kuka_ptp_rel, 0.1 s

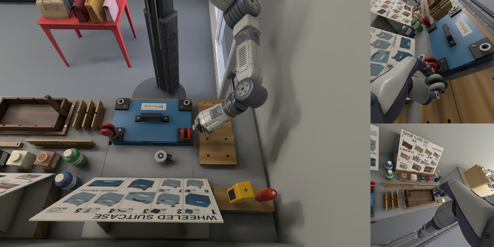R joints 114 10 -87 110 -102 95 -81, 447 68 465, 0 0 -100, 100 0 0, 96, tips 15 -12 123, 21 106 124, 4 106 125, -13 107 122, -28 104 102. L joints -31 53 38 75 96 -75 -81, 307 622 102, 0 0 -100, -77 63 0, 31, tips 15 -23 124, 24 -69 125, 7 -69 125, -10 -42 57, -22 -41 52. Torso joints 820. Base. Camera 618 762 723, -38 -30 -87, -63 78 1

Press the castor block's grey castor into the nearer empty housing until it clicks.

R: PTP_REL {A1 -0.05, A2 -0.02, A3 -0.04, A4 -0.11, A5 -0.04, A6 -0.05, A7 -0.09}
L: PTP_REL {A1 -3.29, A2 -3.15, A3 2.25, A4 6.25, A5 -3.60, A6 3.54, A7 8.79}
L: GRIP(15.9)
L: SET_ring({ring_x -0.9, ring_y -0.7, ring_z -0.7})
